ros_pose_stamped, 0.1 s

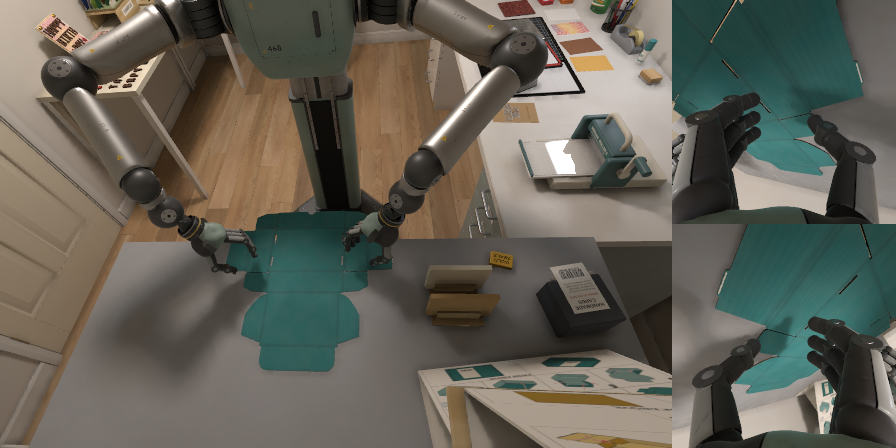R 553 -178 871, 7 49 -87, -65 68 33, 55, tips 0 -37 145, 23 36 146, 0 36 146, -23 36 146. L 533 159 871, 8 -43 -90, 62 73 -30, 55, tips 0 37 145, 23 -35 147, 0 -35 147, -23 -35 147. Base. Camera 981 195 1666, -56 -12 -82, -5 99 -11
right_pose: {position: {x: 0.5527, y: -0.1784, z: 0.8713}, orientation: {x: -0.330, y: 0.908, z: 0.227, w: 0.121}}
right_gripper: {position: 0.0547}
right_thumb: {thumb_x: 0.0000, thumb_y: -0.0368, thumb_z: 0.1450}
right_index: {index_x: 0.0230, index_y: 0.0356, index_z: 0.1465}
right_middle: {middle_x: 0.0000, middle_y: 0.0356, middle_z: 0.1465}
right_ring: {ring_x: -0.0230, ring_y: 0.0356, ring_z: 0.1465}
left_pose: {position: {x: 0.5326, y: 0.1587, z: 0.8711}, orientation: {x: 0.312, y: 0.923, z: -0.197, w: 0.108}}
left_gripper: {position: 0.0550}
left_thumb: {thumb_x: 0.0000, thumb_y: 0.0372, thumb_z: 0.1451}
left_index: {index_x: 0.0230, index_y: -0.0355, index_z: 0.1467}
left_middle: {middle_x: 0.0000, middle_y: -0.0355, middle_z: 0.1467}
left_ring: {ring_x: -0.0230, ring_y: -0.0355, ring_z: 0.1467}
base: {forward: 0.0000, left: 0.0000, turn_left: 0.000}

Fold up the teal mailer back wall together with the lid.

right_pose: {position: {x: 0.5773, y: -0.1782, z: 0.8872}, orientation: {x: -0.259, y: 0.913, z: 0.293, w: 0.118}}
right_thumb: {thumb_x: 0.0000, thumb_y: -0.0373, thumb_z: 0.1452}
right_index: {index_x: 0.0230, index_y: 0.0359, index_z: 0.1465}
right_middle: {middle_x: 0.0000, middle_y: 0.0359, middle_z: 0.1465}
right_ring: {ring_x: -0.0230, ring_y: 0.0359, ring_z: 0.1465}
left_pose: {position: {x: 0.5025, y: 0.1379, z: 0.8769}, orientation: {x: 0.237, y: 0.956, z: -0.153, w: 0.082}}
left_gripper: {position: 0.0553}
left_thumb: {thumb_x: 0.0000, thumb_y: 0.0371, thumb_z: 0.1453}
left_index: {index_x: 0.0230, index_y: -0.0360, index_z: 0.1467}
left_middle: {middle_x: 0.0000, middle_y: -0.0360, middle_z: 0.1467}
left_ring: {ring_x: -0.0230, ring_y: -0.0360, ring_z: 0.1467}
base: {forward: -0.0001, left: 0.0001, turn_left: 0.000}
